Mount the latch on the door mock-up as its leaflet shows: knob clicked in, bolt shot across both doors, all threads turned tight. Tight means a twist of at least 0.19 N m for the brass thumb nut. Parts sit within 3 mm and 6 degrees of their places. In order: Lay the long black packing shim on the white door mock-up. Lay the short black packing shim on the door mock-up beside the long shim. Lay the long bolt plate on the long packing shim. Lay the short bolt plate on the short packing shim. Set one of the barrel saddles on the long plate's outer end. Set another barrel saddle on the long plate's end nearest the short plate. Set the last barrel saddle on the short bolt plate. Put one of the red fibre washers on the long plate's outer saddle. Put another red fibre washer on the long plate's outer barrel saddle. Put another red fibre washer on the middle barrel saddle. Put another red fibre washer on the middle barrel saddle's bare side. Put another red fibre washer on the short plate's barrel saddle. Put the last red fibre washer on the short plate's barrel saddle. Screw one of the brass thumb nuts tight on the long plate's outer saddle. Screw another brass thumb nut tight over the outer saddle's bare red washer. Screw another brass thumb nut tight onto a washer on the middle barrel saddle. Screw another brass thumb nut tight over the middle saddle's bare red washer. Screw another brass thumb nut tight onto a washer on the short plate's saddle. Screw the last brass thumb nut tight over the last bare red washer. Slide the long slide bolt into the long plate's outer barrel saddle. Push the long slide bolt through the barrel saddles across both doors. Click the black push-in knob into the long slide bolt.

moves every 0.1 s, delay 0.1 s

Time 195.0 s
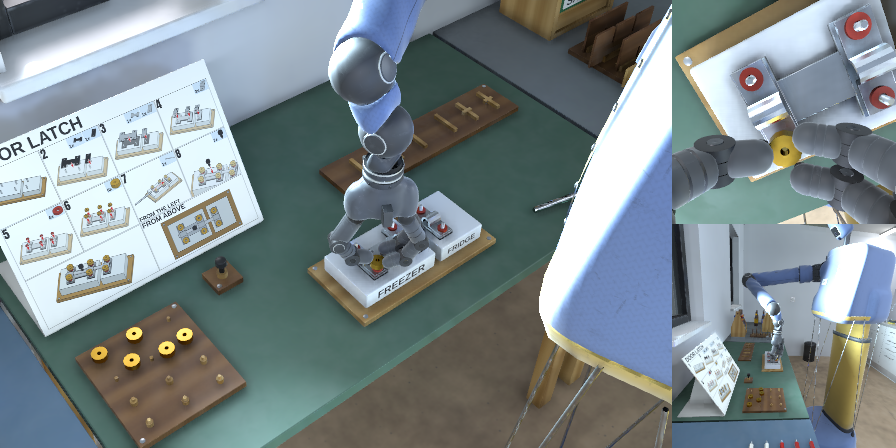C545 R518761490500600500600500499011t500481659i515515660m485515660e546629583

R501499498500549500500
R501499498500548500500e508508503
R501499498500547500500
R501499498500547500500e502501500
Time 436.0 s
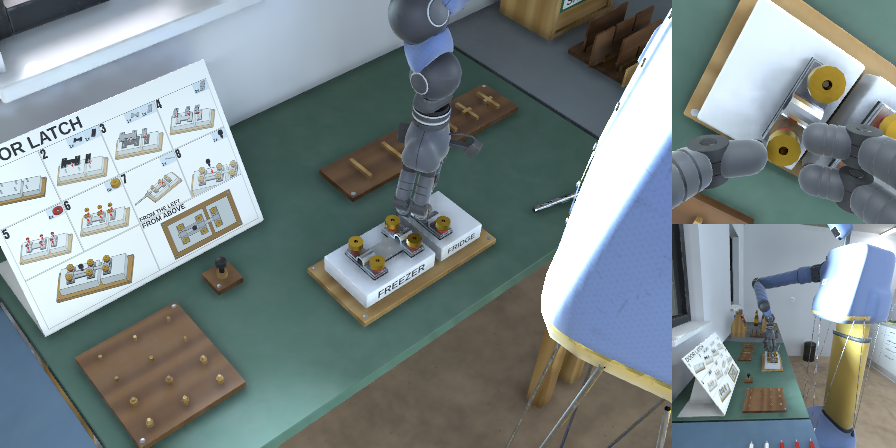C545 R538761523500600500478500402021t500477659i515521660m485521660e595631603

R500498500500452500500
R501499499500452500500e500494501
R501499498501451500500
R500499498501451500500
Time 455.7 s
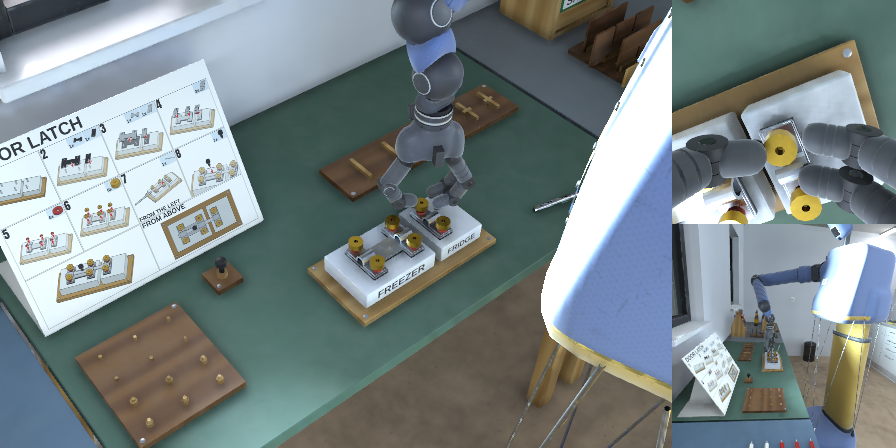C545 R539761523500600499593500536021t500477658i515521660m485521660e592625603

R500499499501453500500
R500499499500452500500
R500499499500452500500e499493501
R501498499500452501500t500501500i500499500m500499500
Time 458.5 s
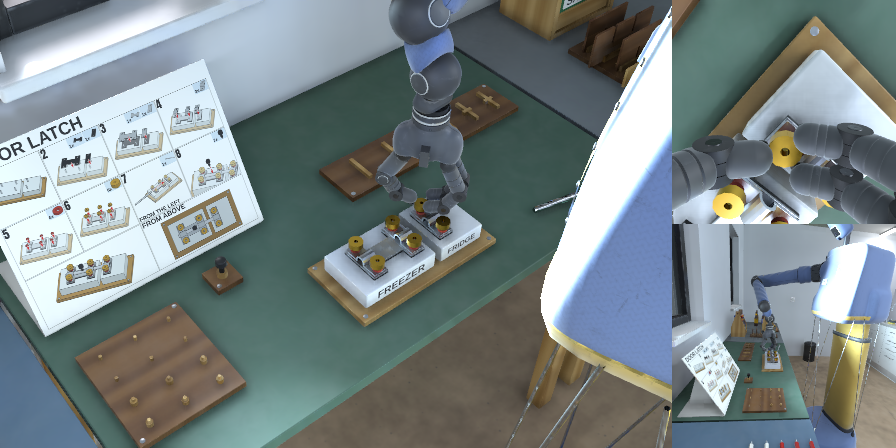C545 R538761523500600500593500463012t500481658i515516659m485515660e593627603

R501499498500549500500e508505501
R501499498499549500500
R500499497499549499500
R500499497500549499500e505505501
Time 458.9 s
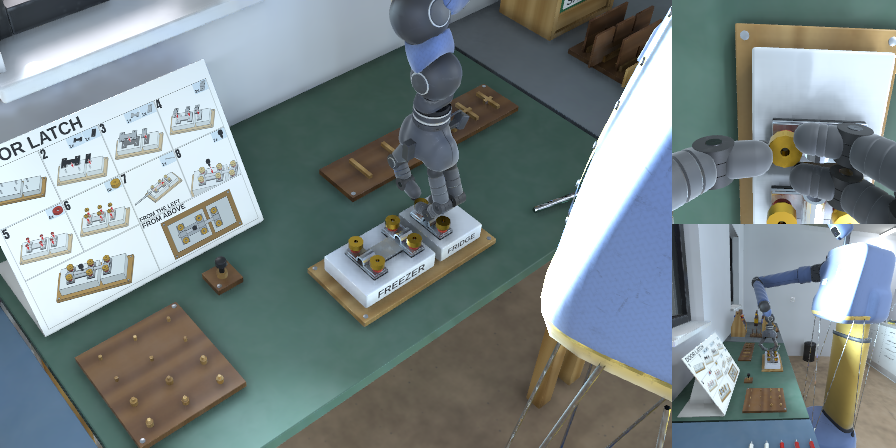C545 R538761523500600500546500411012t500481658i515515659m485515660e595630603

R500499497500549500500
R500499497500549500500
R500499497499549500500e507505500
R500499497499548500500
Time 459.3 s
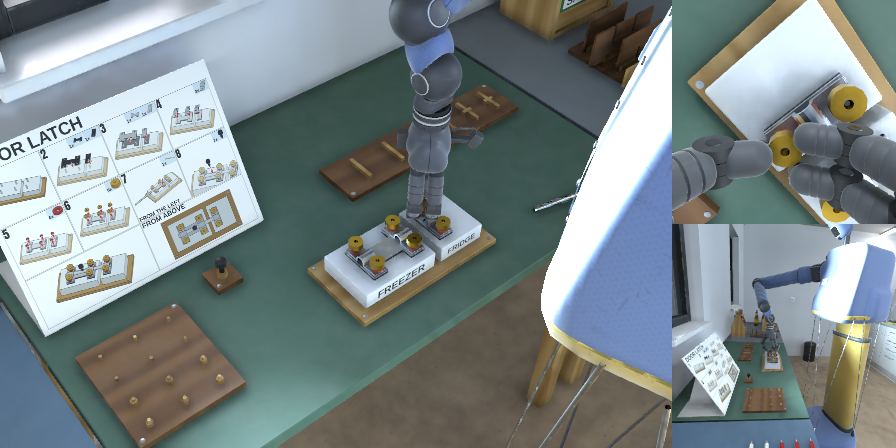C545 R538762523500600500476500403012t500481658i515515659m485515660e596632603

R500499497499548500500
R500499497499548500500e507504500
R500499498500543500500
R499499498500525500500
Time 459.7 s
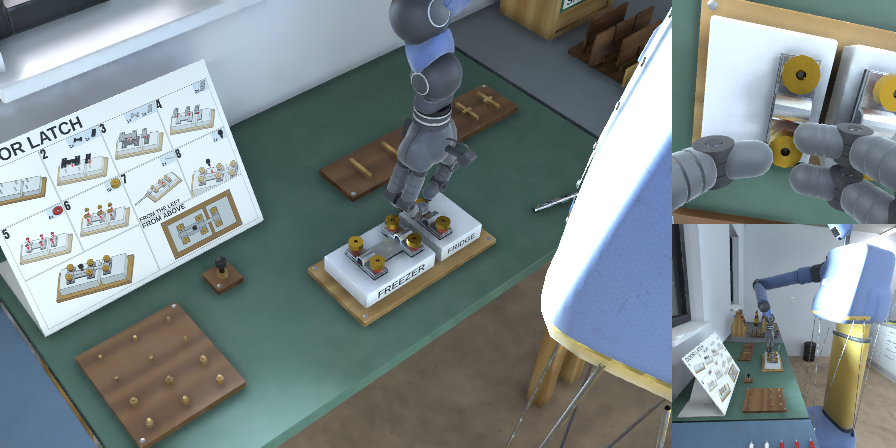C545 R538762523500600500421500439012t500481658i515516659m485515660e598634602

R499499498500509500500
hold
hold
R499499498499516500500
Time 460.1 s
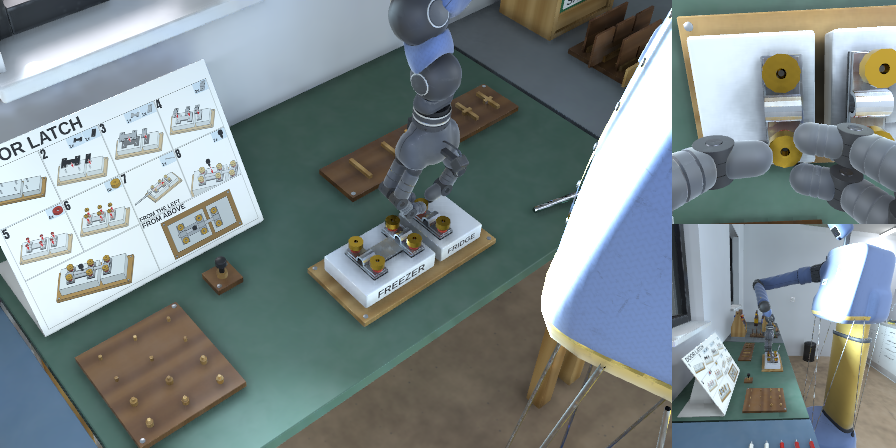C545 R538762523500600500416500446012t500481658i515516659m485515660e598634602

R499499498499532500500
R499499498500540500500e506503501
R499499498500538500500
R499499498500524500500
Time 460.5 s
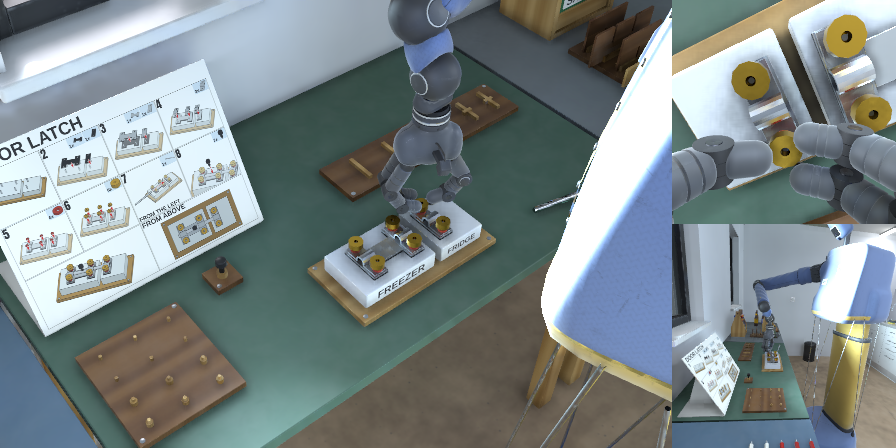C545 R538762523500600500400500494012t500481658i515515659m485515660e599636602

R499499498500509501500
hold
hold
R500499499500500500500
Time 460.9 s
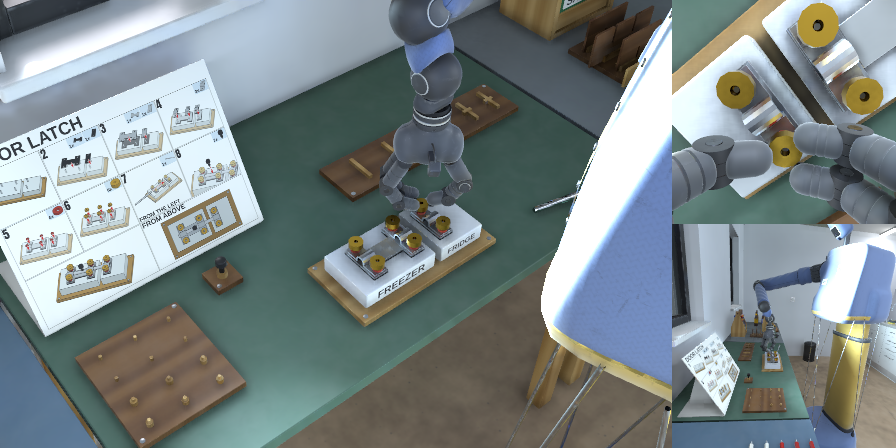C545 R538762523500600500400500503012t500481658i515516660m485515660e599636602

hold
hold
hold
R500499499500500500500
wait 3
Rt500515491i500487493m500486492
Rt500508496i500493497m500493497
Rt500499500i500500501m500500501
Rt500498500i500502500m500502500
Rt500497500i500503500m500503500
Rt500496500i500505500m500505500
Rt500498500m500505500
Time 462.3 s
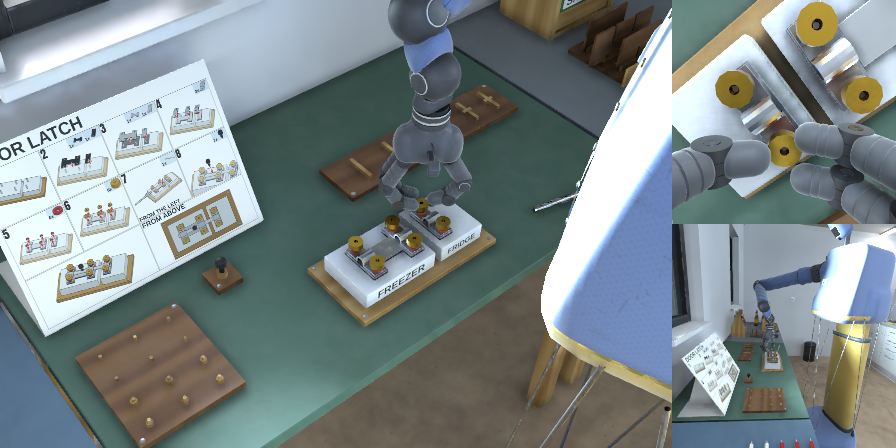C545 R538762523500600500400500503016t500479658i515517660m485517661e599636602

R501498498
hold
Rt500500501i500501500
hold
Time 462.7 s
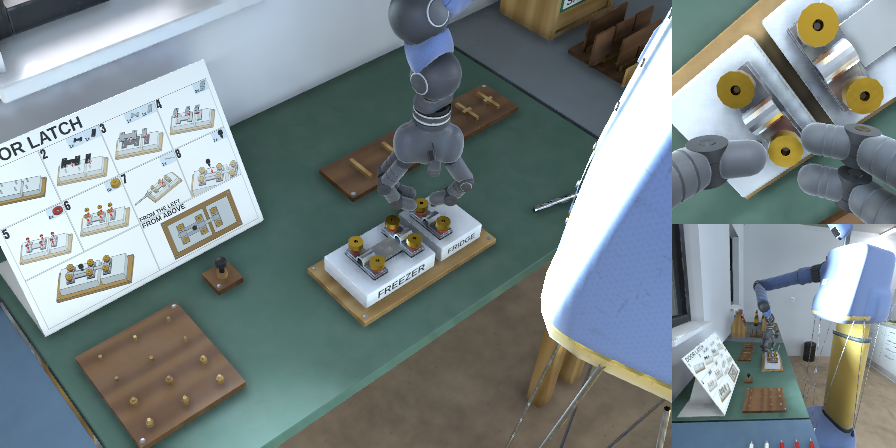C545 R538761523500600500400500503021t500477659i515521660m485521661e600636602

hold
R500499498500482500500
R499499498500464501500
R499499498501456501500e499495501
R500499499501454500500
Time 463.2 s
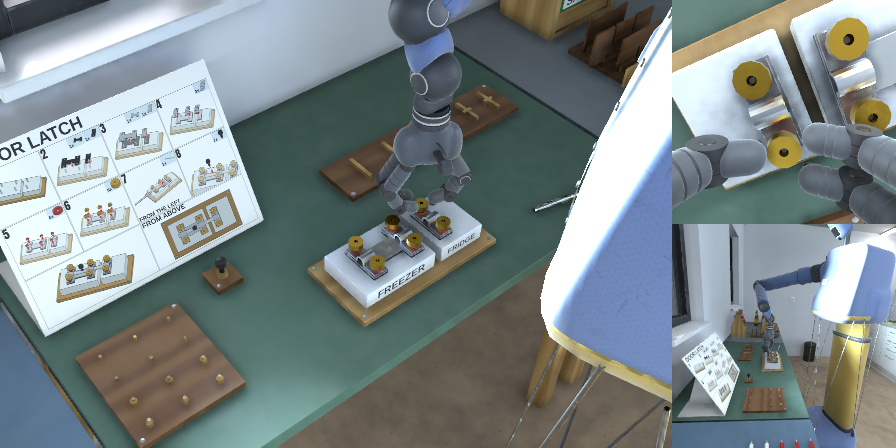C545 R538762523499600500407499463021t500477659i515521660m485521661e599635602

R500498499500452500500
R500498498500451500500e501494502
R501499498500451500500
R500499498501451500500
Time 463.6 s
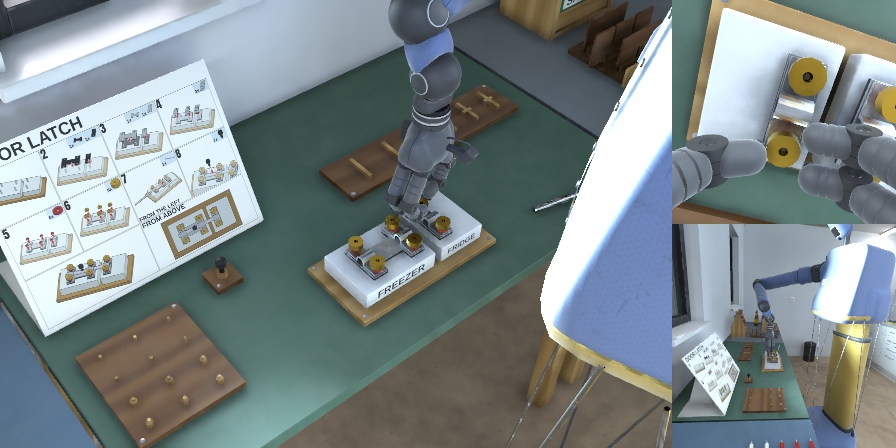C545 R538762523500600499454499411021t500477659i515521660m485521661e597633602

R500499499501451501500e500494501
R500498499500452501500
R500498499500451500500
R501499499501451500500e499495501
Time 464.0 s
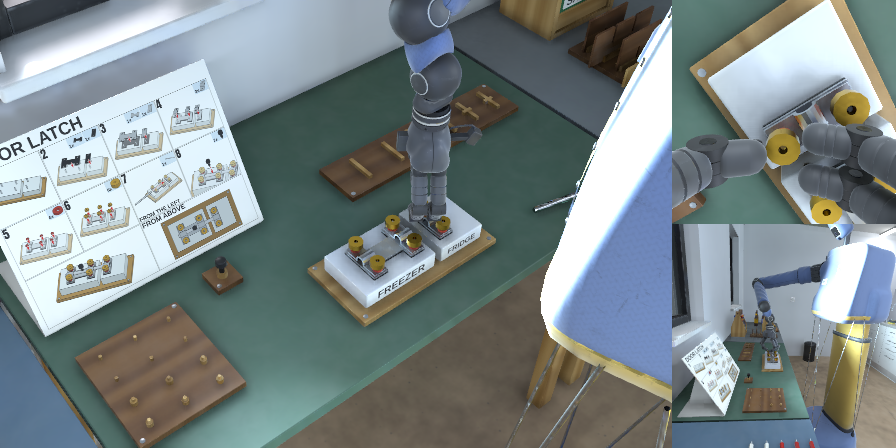C545 R538761523500600499523500403021t500477659i515521660m485521661e596631603

R501499499501451500500
R500499499500452500500t500502499i500499500m500498499e499493501
R500499498500452500500t500504498i500497499m500497498
R500498498500451501500t500502499i500499499m500498499
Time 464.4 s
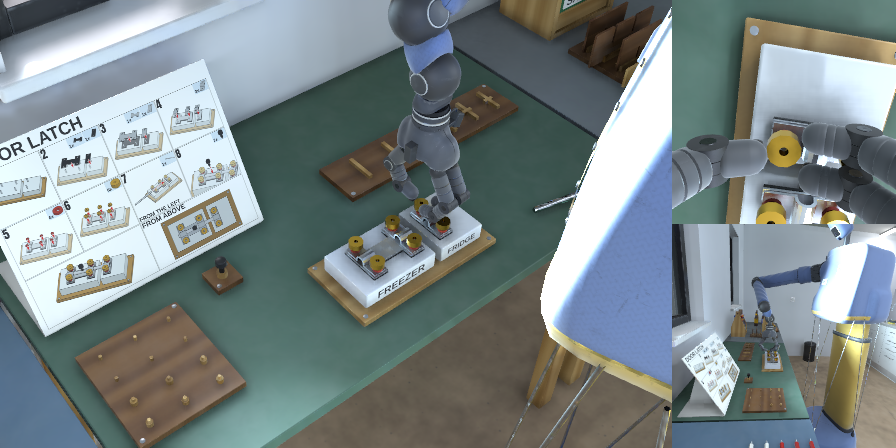C545 R538762523500600499581500442019t500478658i515520660m485520660e594629603

R501498499501451501500t500503499i500498499m500497499e500494501
R501499499501455500500t500499501i500496501m500496501
R500499499500473500500i500496501
R500499499500490500500t500498501i500496501m500496501
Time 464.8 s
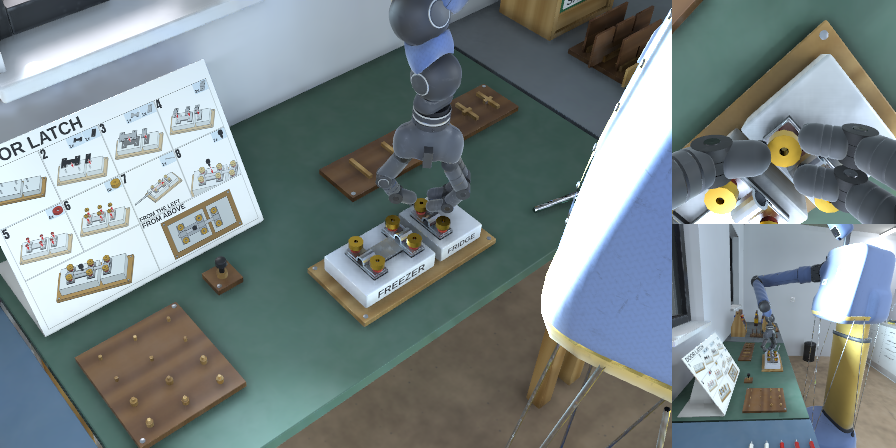C545 R538762523500600500600500497015t500479658i515517660m485516660e593627603

R501498499i500495500m500495500
Ri500495500m500495500
Ri500495500m500498500
R500499499500504500500t500504498i500498498m500498498
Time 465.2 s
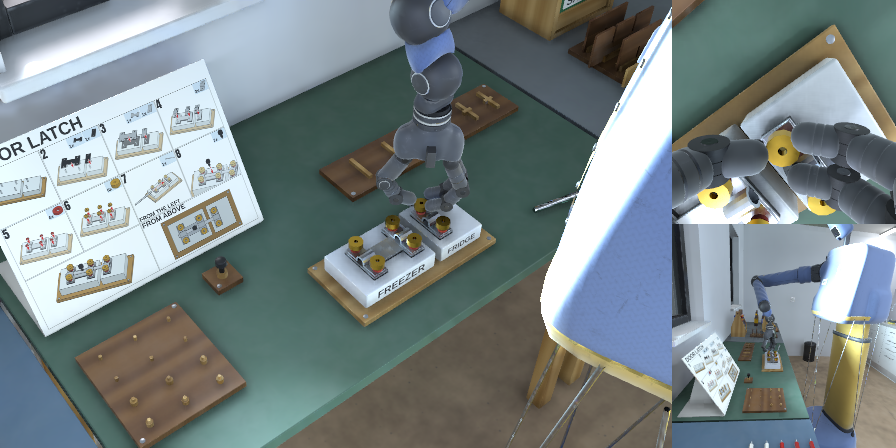C545 R539761523500600500600500499013t500478659i515513661m485513661e593627603

R499499499500519500500t500510496i500494496m500494496
R499499498500533500500t500516492i500489493m500489493e505504500
R500499498500540500500t500519489i500485491m500484491
R500499498500538500500m500484490
